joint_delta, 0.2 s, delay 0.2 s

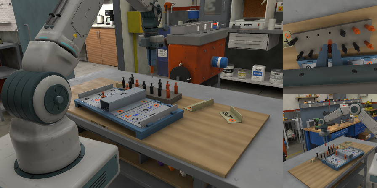R joints 1 39 1 75 -1 66 20, 664 -1 1018, 0 0 -100, -33 -94 0, 8. Torso joints 529. Camera -271 -437 1254, 83 44 -35, 45 -89 -5

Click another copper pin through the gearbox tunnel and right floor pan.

R518387498649503464481492
